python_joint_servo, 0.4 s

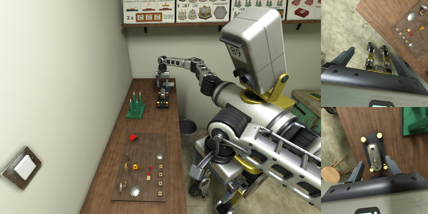R joints 95 120 -97 60 -82 91 -119, 68 -719 176, 9 14 -99, 86 -52 1, 61. L joints 119 40 -91 107 117 -100 69, 379 140 378, 0 0 -100, 0 -100 0, 110. Torso joints 478. Base. Camera 596 275 809, -36 -71 -61, -88 47 -3
right.servo_j([1.658, 2.086, -1.687, 1.041, -1.433, 1.592, -2.073])
right.gripper.move(0.061)
left.servo_j([2.074, 0.694, -1.588, 1.863, 2.034, -1.745, 1.207])
left.gripper.move(0.110)
torso.move(0.478)
base.move(0.000, 0.000, 0.000)

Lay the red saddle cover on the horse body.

right.servo_j([1.618, 2.083, -1.656, 1.302, -1.414, 1.582, -1.933])
right.gripper.move(0.066)
left.servo_j([2.076, 0.693, -1.587, 1.860, 2.036, -1.747, 1.206])
torso.move(0.477)
